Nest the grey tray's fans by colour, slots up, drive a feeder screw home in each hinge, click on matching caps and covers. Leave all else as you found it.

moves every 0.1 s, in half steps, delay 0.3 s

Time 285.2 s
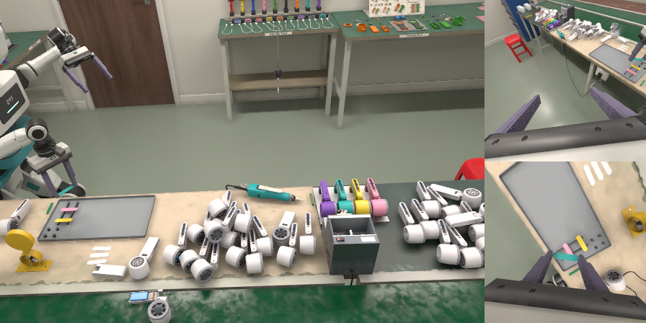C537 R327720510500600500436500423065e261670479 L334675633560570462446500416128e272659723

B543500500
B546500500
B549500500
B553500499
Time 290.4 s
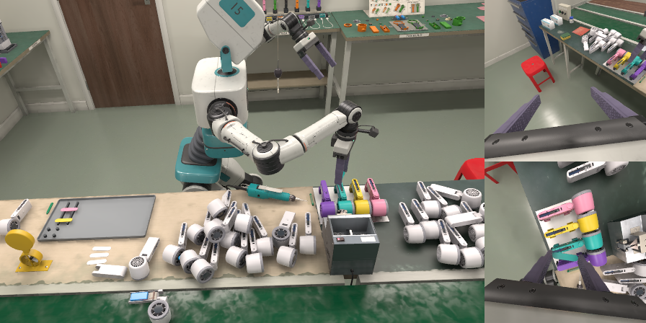C537 R576721513500600500463500407065e511671480 L583675633560570462446500416128e521659724

R505502507500464500500
R503502505500476500500
R502502503500486500500
R501500502500492500500
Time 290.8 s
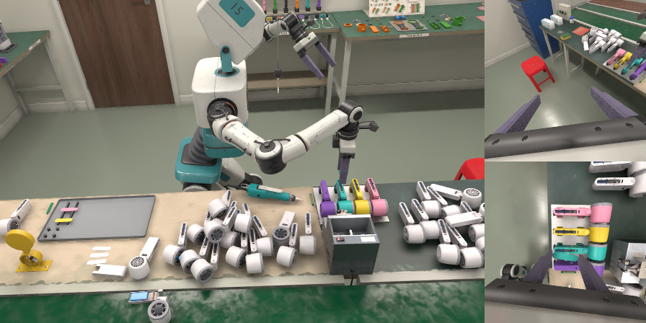C537 R577722514499600500493500400065e512671481 L583675633560570462446500416128e521659724

hold
hold
hold
hold
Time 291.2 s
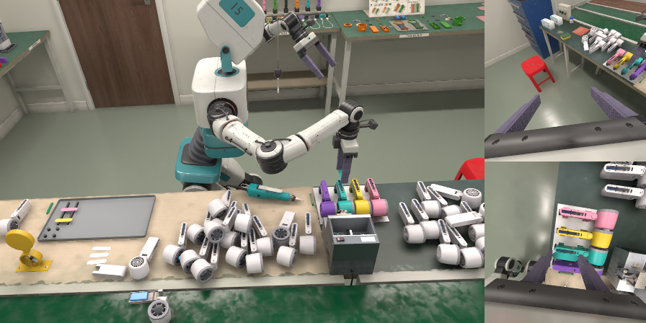C537 R577722515499600500500500400065e513671481 L583675633560570461446500416128e521659724

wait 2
R500514500
R499528498501500497500
R497542499
R497548499
R499538498
R500524500500502500510
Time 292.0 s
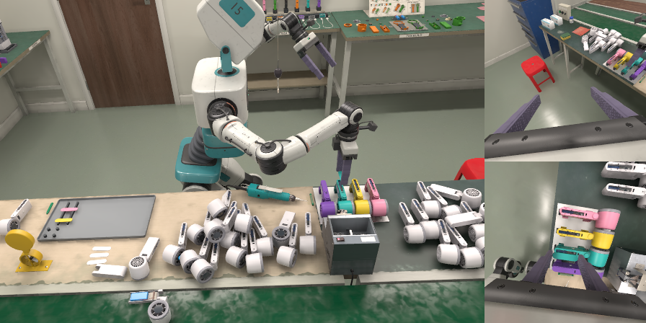C537 R577725515500600500500500400065e512672481 L583675633560570461446500416128e521659724

R500510500500502500506
hold
R500500500
hold
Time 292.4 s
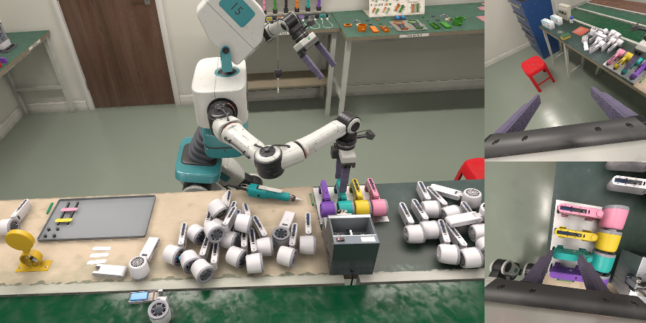C537 R577733515500600501500501400065e511675480 L583675633560570461446500416128e521659724

hold
hold
hold
R500494500
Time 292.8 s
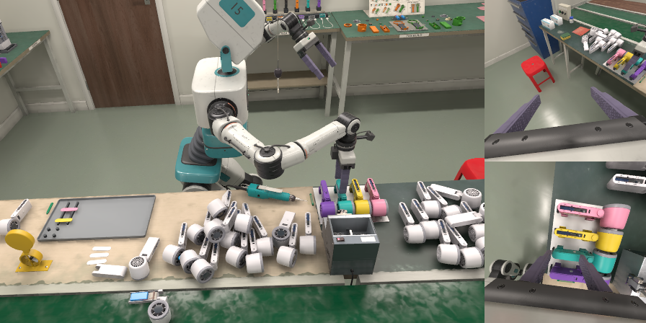C537 R577733515500600501499501400071e511675480 L583675633560570461446500416128e521659724

R500488500
R500490500
hold
hold
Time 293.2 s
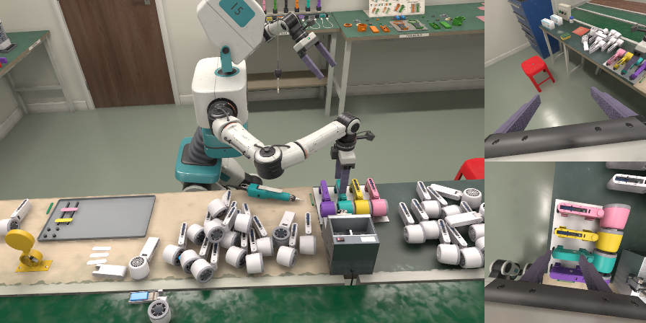C537 R577732515500600501499501400071e511675480 L583675633560570462446500416128e521659724

R500500500500500500460
R500500500500500500460
R500500500500500500460
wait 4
R500500500500500500474
hold
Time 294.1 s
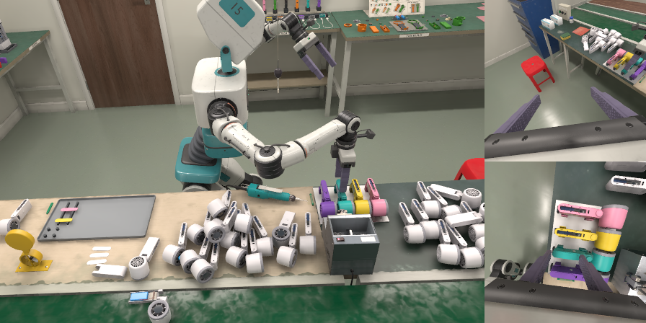C537 R577731515500600501500501400065e511674480 L583675633560570461446500416128e521659724

hold
R500504500
R500512500
R500518500
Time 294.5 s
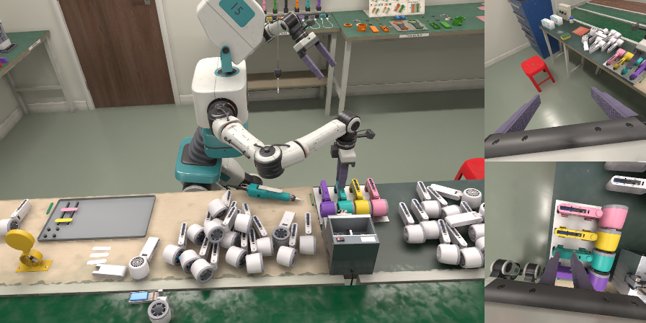C537 R577731515500600501500501400028e511675480 L583675633560570461446500416128e521659724

R500518500e500500500
R500526500e500500500
R500534500
R500538500
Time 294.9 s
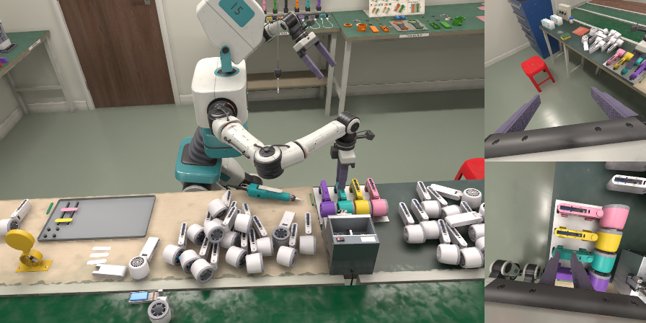C537 R577733515501600500499500400028e511675480 L583675633560570461446500416128e521659724

hold
hold
R500522500
R500506500
